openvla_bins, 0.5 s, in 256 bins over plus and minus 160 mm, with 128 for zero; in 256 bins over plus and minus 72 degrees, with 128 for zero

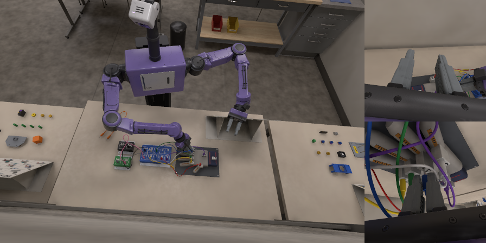R 50 188 1112, 47 68 57, 55 -72 41, 10. L 272 55 944, -38 90 -23, -92 -36 13, 36. Base. Camera 1960, 6 -47 -88

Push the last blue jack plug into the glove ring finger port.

128 130 133 128 128 128 1 128 128 128 128 128 128 98 128 128 128
